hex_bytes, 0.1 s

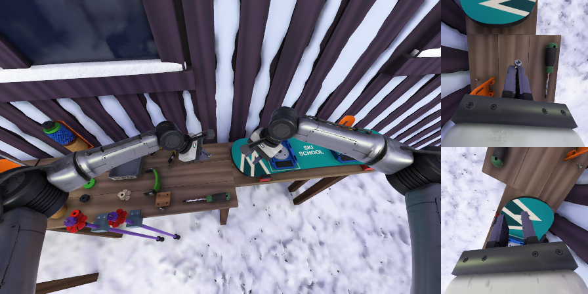R 122 469 286, -31 95 -5, -65 -18 73, 26. L -66 501 306, 53 84 8, -3 11 -99, 3. Base. Head -6 55. Camera 662, 0 82 57, 100 0 0

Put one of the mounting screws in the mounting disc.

8928B48527F18619EAB8486581189D7E686C772FFF800800800800800
